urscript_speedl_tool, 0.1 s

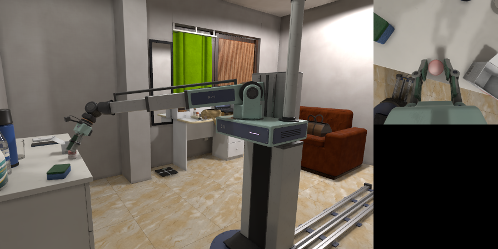R -584 308 1069, -37 82 -44, -76 0 65, 37. Base. Camera 1212, 0 17 99, 100 0 0

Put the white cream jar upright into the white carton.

speedl(in_tool([0.057, 0.000, -0.081, 0.00, 0.00, 0.00]), a=5)
rq_move(165)
set_base([0.000, 0.000, 0.00])
